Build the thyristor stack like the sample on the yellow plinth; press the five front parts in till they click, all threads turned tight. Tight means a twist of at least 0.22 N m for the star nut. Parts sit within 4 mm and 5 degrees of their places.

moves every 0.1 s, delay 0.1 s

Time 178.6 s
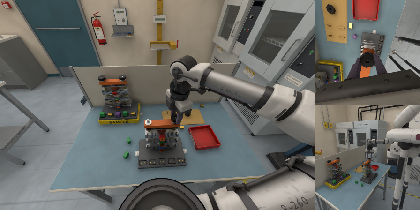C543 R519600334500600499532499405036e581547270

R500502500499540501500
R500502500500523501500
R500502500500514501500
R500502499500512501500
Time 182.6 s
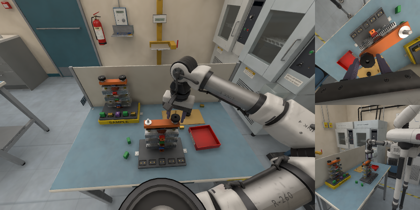C543 R518600334499600498403499525050e584558274

R500500500501463501500
R500500500500479500500
hold
hold
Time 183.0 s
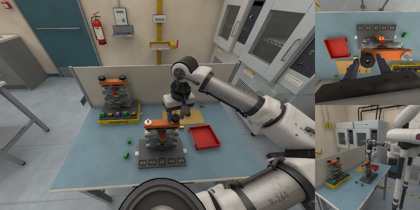C543 R518600334499600499404498471050e584562275

R500500500500500500500
hold
hold
R500500500500502500483e499492497
R500500500500508500500e499487494
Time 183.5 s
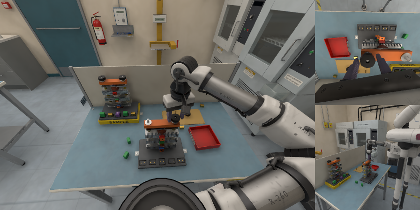C543 R518600334499600499404499471050e584562276

R500500500500527500500
R500501500499546500500e496476490
R500501500499555500500
R500500500499557500500
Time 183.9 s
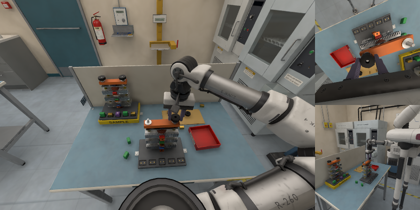C543 R518600334499600498402499518039e583554273

R500501500499557500500e496483493
R500500500499555499494e500498500
R500500500500542499500
R500500500499528500500
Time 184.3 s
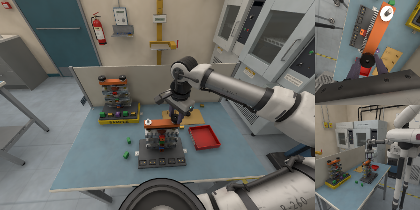C543 R518600334499600499445500583039e582548270

R500500500499520500500e499498500
R500500500499519499500e503508504
R500500500499519499500
R500500500499521500500e499497500
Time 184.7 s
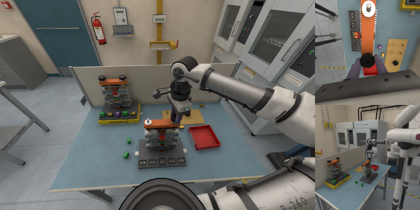C543 R518600334499600499473501596039e582548270

R500500500499534500500e500500500
R500501500499548499500e499498501
R500500500499556499500e500500502
R500500499499557500500e500499500
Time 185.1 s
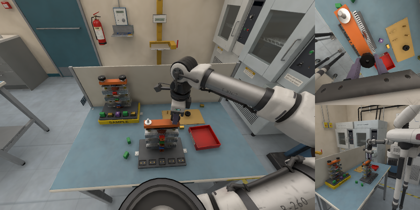C543 R518600334499600499529501596039e582548270

R500500499499557500500e500500500
R500500499498558500500e500501501
R500501499498558500500e499498500
R500500499499557500500e500501501
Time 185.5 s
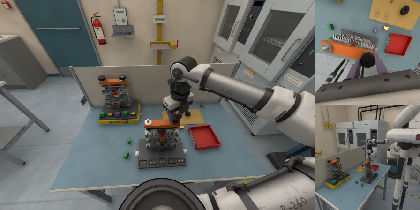C543 R518600334500600499591501542039e582548270

R500501499499557501500e500500500
R500500499499555501500e501503501
R500500499499542500500
R500500500499527500500
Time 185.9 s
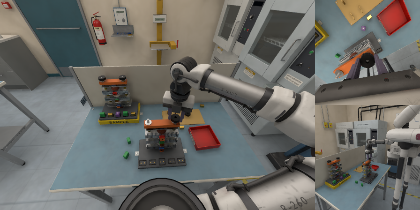C543 R518601334499600499593500464039e582547270

R500500499499520501500e500500499
R500500499500519500500e503511503
R500500499500519500500
R500500500500522500500e500498499
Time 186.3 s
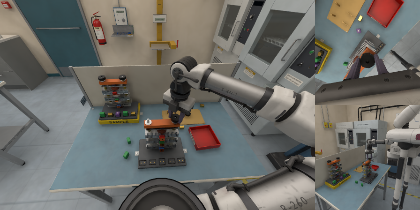C544 R518600334499600499578500437039e582547270

R500500500499534500500e501500500
R500500500499548500500e500498499
R500500499499556500500e500501500
R500501499499556500500e499496498
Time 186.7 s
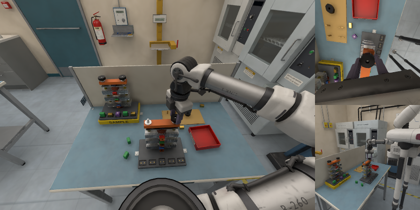C543 R518600334499600499531499405039e581547270

R500501499499548500500
R500501500499537500500
R500501500499521500500
hold
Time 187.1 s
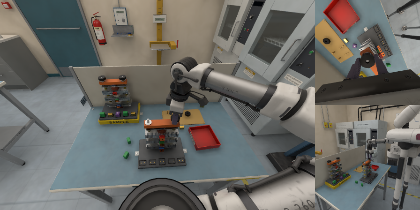C543 R518601334499600499469499405039e580543268

R500501499499501500500
hold
R500501500499499500511
R500501500499497500500
R500501500499492500500
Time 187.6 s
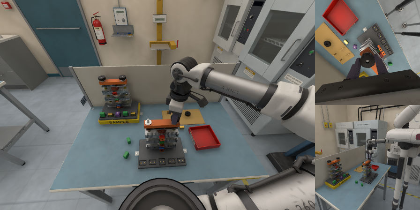C543 R518600334499600499467499406039e580542267

R500500500499473500500
R500499500500454500500e508525510
R500500500501445500500
R500500500501443500500
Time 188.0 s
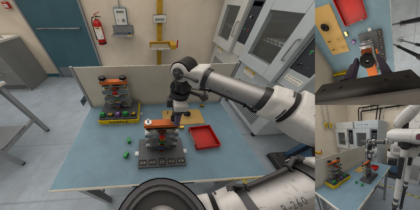C543 R518600334499600499513499401050e581547270

R500500500500443500500
R500500500500443500500e503516507
R500500500500443500500e501508504
R500500500501443500500e500499499
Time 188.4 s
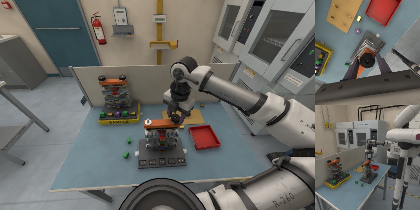C544 R519601334499600498583500444050e584557274

R500500500501443501500e500502500
R500500500500443501500e500498499
R500500500500442500500e500503502
R500500500501442500500e500499499
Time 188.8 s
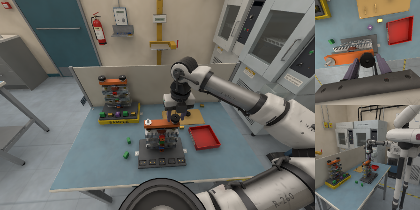C543 R519601334499600498597502524050e584557274

R499500500501443501500e500501500
R500499500501443500500e500498499
R500500500501443500500e500503502
R500500500500443500500e500499500
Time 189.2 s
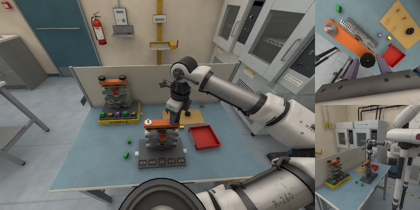C543 R518601334499600499546501589050e584558274

R500500500500443500500e499497500
R500500500500443500500e500498499
R500500500501443501500e500502500
R500500500501443501500e500502500
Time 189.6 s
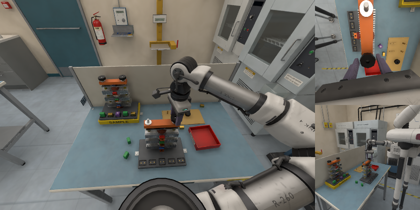C543 R518601334499600498464501593050e584557274

R500500500500443500500e499496500
R500500500500442500500e500500501
R500500500501442500500e500499499
R500500500501445500500e500503501
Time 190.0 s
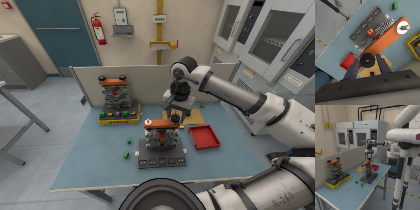C543 R518601334499600498406499535050e584557274

R500500500500453500500
R500500500500463500500
R501500500500479500500
R500500500500492500500
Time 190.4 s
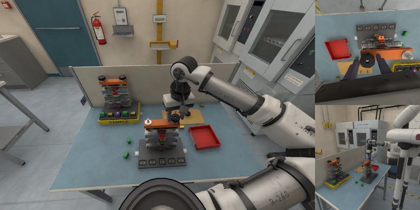C544 R518600334499600499404499473050e584561275

hold
hold
R500500500500503500483
R500500500500509500500e500494497
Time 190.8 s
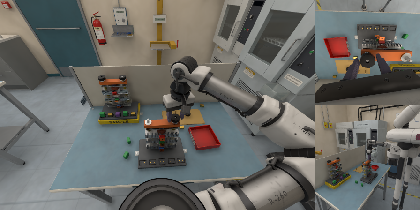C543 R518600334499600498404499471050e584562276

R500500500500527500500
R500501500499546500500
R500501500499555500500e496474489
R500501500499557499500
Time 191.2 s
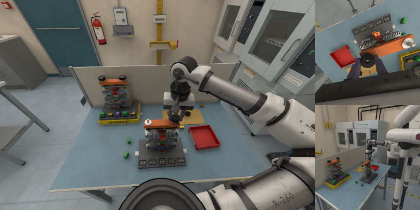C543 R518601334499600498402499518037e584557274

R500501500499557499500
R500501500500555500500e497489495
R500501500500542500500e500498498
R500501500499527500500
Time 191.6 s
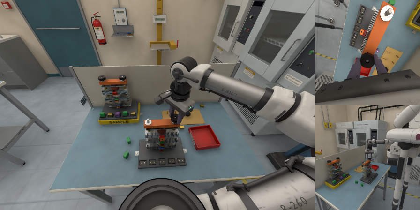C543 R518601334499600499445500583037e582548270

R500501500499520500500
R500501500499519500500e500499500
R500500500499519500500e502508504
R500500500499521500500
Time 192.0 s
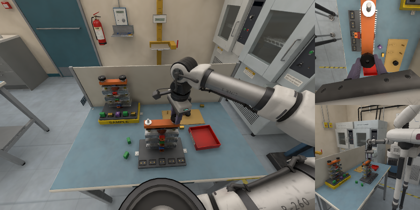C543 R518601334499600499473501596037e581546269

R500501500499534500500e500499500
R500501500499549499500e500498500
R500501500499556499500e500501502
R500501499499557500500e500502501
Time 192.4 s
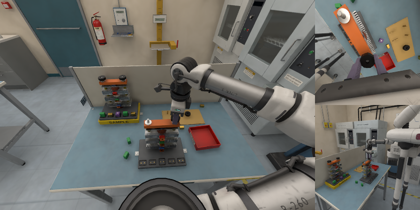C543 R518601334499600499529501596037e582547270

R500501499499557500500e501503501
R500501499499555500500e500502502
R500500499499542500500e501506503
R500500499499527500500
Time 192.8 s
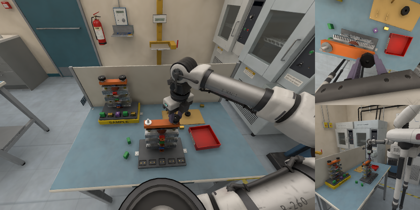C543 R518601334499600500589501545037e582548270

R500500499499520500500
R500501499499519501500
R500500499499519501500e500501501
R500500499499521500500e503509504
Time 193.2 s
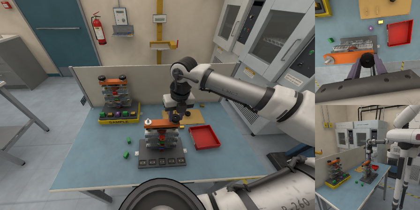C543 R518601334499600500599501516037e581546269

R500500499499534500500e501503502
R500500499499549500500e500500501
R500501499499556500500e498494498
R500501499499557501500e499497498
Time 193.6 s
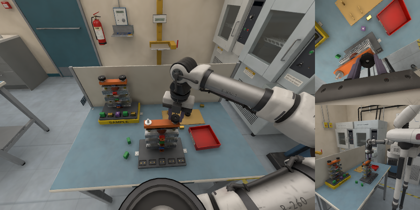C543 R519601334500600500592500460037e582548270

R500500499499557501500e501505502
R500501499498557501500e500502502
R500500499499557501500e501504501
R500501499499556500500e499496498
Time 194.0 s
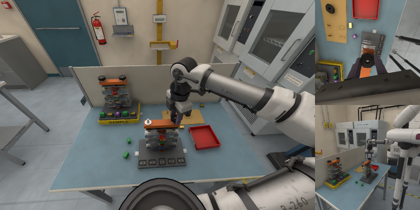C543 R518601334499600499531499405037e582547270

R500501500499548500500
R500501499499537500500
R500501500499521500500
R500501499499508500500
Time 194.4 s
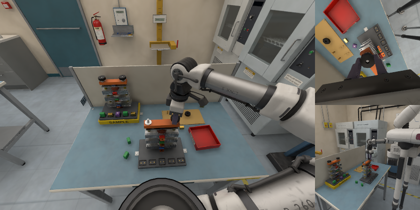C543 R519601334499600499469499405037e580543268

hold
hold
R500500500500500500500
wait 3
R500500500499497500514
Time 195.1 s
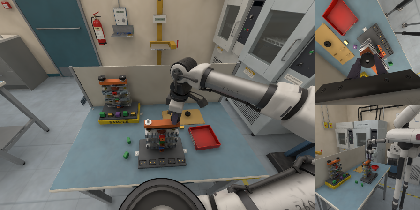C543 R518601334499600500466499406037e580542267

R500501500499491500500
R500500500500473500500
R500500500500454500500
R500500500500444500500
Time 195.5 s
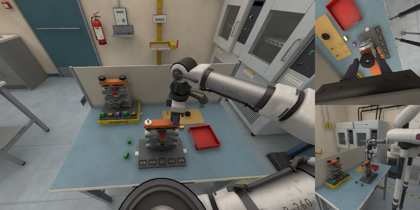C543 R519601334499600499493499400051e581544269

R500500500500443500500e507529512
R500500500500443500500
R500500500500443500500e503516507
R500500500500443501500e501507503
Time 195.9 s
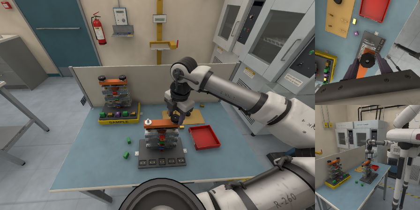C543 R518601334499600498569500428051e583556273

R500500500501443501500e500501499
R500500500501443500500e500502501
R500500500501443500500e500500500
R500500500501443500500e500502501
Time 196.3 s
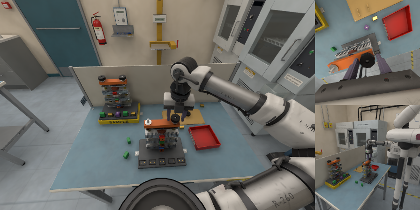C543 R518601334499600499600501504051e584558274

R500500500500443500500e500497499
R500500500500442500500e500501501
R500500500500442501500e500499499
R500500500501443501500e500504501
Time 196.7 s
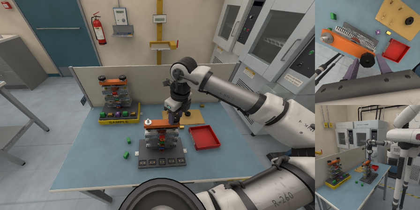C543 R518601334499600498563502577051e584557274

R500500500501443500500e500499499
R500500500501443500500e500501500
R500500500500443500500e500497499
R500500500500443500500e500502502
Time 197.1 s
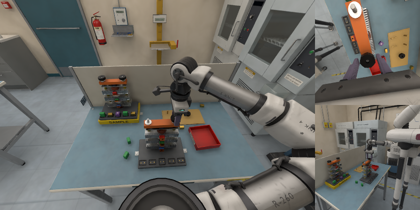C543 R519601334499600499485501599051e584558274

R500500500500443500500e500499500
R500500500500443501500e500497498
R500500500501443500500e500497498
R500500500501443500500e500500500
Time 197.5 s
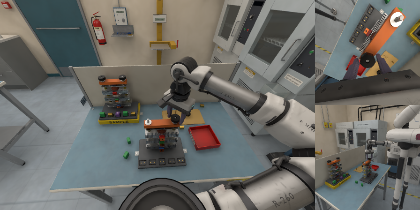C543 R519601334499600498416500555051e584557274

R500500500500444500500e501503501
R500500500500452500500e501507503
R500500500500463500500
R500500500500479500500
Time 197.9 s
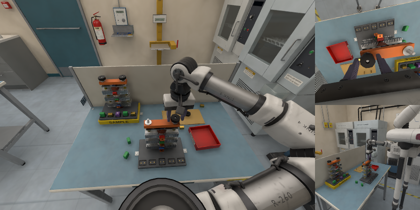C543 R518601334499600499402499483051e584559274

hold
R500500500500499500500
hold
hold
R500500500500503500483
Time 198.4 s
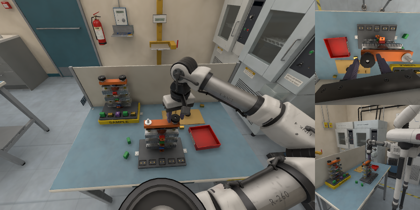C543 R518601334499600499404499471051e584561275

R500500500500508500500
R500500500500527500500
R500500500500546500500
R500500500499555500500e496473489
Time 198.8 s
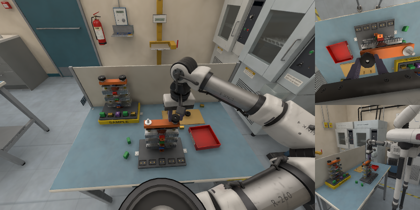C543 R518601334499600499400499498039e584559274

R500501500499557500500
R500501500499557500494
R500501500499557499500e497489496
R500501500499557499500e499499501
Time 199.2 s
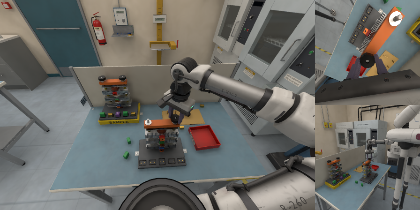C543 R518601334499600499431500572039e582548270

R500501500499557500500e500500500
R500501500499557500500e500501501
R500501500499558500500e499498500
R500501499499558500500e500502502
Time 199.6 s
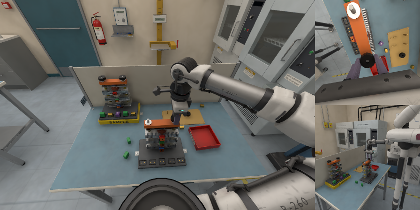C543 R518601334499600499508501600039e582547270

R500501499498557500500e500500501
R500501499498557500500e500501501
R500501499498557500500e500502502
R500501499499557500500e500499500
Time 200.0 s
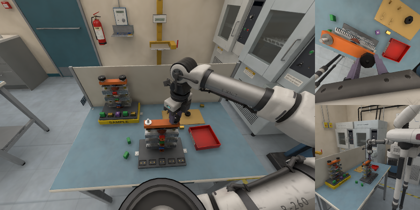C543 R518601334499600499580501560039e582547270

R500501499499557500500e501502501
R500501499499558500500e500500500
R500501499499558500500e501502500
R500501499499557500500e501502500
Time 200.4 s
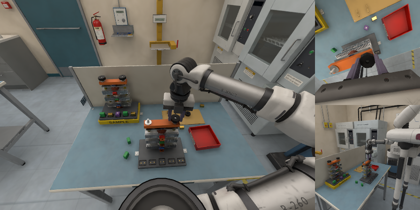C543 R518601334500600499598500480039e581547270

R500501499499557501500e500501500
R500501499499557501500e500502501
R500501499499557500500e500499500
R500501499499557500500e500502501
